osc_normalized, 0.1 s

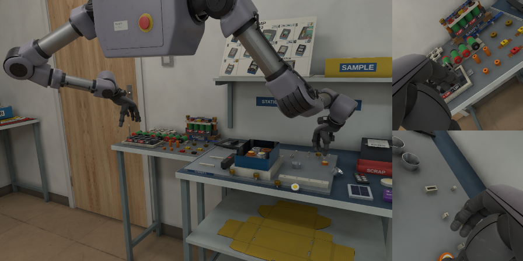R 502 -448 72, 0 0 -100, 82 57 0, 38, tips 15 20 125, 23 73 125, 5 73 125, -11 40 66, -27 38 59. L 274 360 178, 0 0 -100, -100 0 0, 96, tips 15 12 123, 26 -105 124, 5 -106 125, -16 -106 122, -40 -102 103. Base. Camera -753 -566 451, 85 47 -23, 48 -88 -3

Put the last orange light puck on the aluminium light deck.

[0.018, -0.035, -0.019, -0.004, -0.004, 0.106, 0.21, 0.000, 0.000, 0.000, 0.000, 0.000, 0.000, 0.000, 0.000, 0.000, 0.000, 0.000, 0.000, 0.000, 0.000, 0.000, 0.000, 0.000, 0.000, 0.000, 0.000, 0.000, -1.00, 0.000, 0.000, 0.000, 0.000, 0.000, 0.000, 0.000, 0.000, 0.000, 0.000, 0.000, 0.000, 0.000, 0.000, 0.000, 0.000, 0.000, 0.000]
